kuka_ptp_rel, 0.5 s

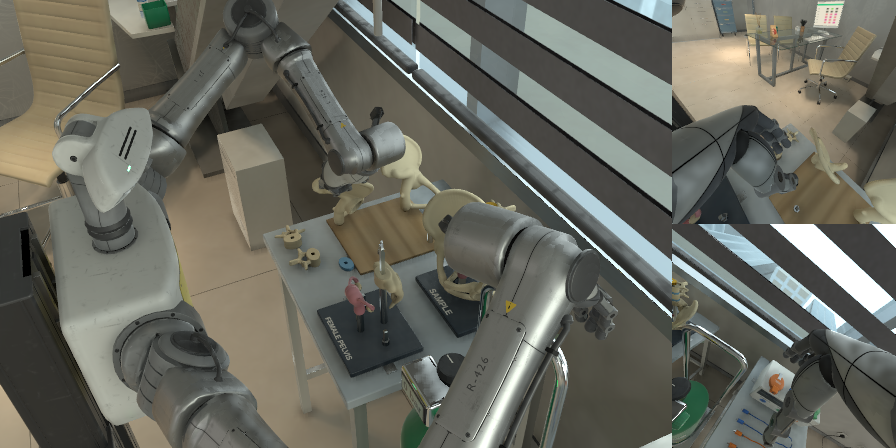R joints 60 92 -18 98 -90 93 -156, 530 -418 464, 0 0 -100, 100 0 0, 104, tips 9 -10 133, 25 112 135, 7 113 135, -11 113 131. L joints 115 51 -110 120 114 -98 -112, 539 262 257, 41 45 -79, 88 -43 21, 40, tips 14 -23 134, 26 -79 136, 7 -79 136, -11 -43 71. Torso joints 671. Base. Camera 121 -849 1117, 25 73 -64, 93 -37 -7

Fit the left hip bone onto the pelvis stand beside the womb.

R: PTP_REL {A1 -0.42, A2 0.17, A3 0.12, A4 -0.06, A5 0.13, A6 -0.31, A7 -0.18}
L: PTP_REL {A1 -7.07, A2 20.50, A3 -4.67, A4 4.17, A5 -33.80, A6 12.49, A7 -24.37}
L: GRIP(40.2)
